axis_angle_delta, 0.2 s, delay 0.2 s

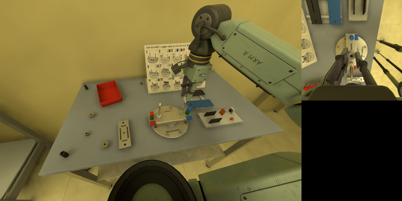R 565 -141 1035, 0 -1 -100, -98 -20 0, 20. Base. Head 2 45. Camera 237 3 1329, 70 2 -71, 3 -100 0

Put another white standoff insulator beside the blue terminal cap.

position: 0.0 0.0 -1.6; gripper: 1.5
base: 0.0 0.0 0.0
